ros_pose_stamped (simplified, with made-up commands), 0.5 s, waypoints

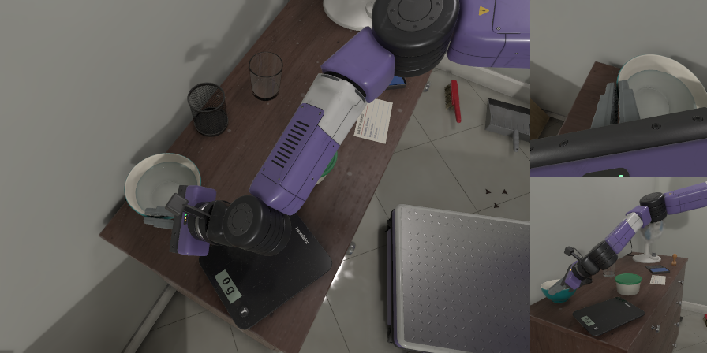R 1055 152 78, 79 -16 -59, 4 -95 30, 6. Camera 818 355 714, 6 -45 -89, -99 -15 1
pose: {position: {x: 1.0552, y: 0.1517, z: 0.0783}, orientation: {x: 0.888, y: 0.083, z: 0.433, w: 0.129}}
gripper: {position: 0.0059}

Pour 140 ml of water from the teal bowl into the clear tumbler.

pose: {position: {x: 1.0560, y: 0.1568, z: 0.0706}, orientation: {x: 0.885, y: 0.100, z: 0.425, w: 0.161}}
gripper: {position: 0.0000}
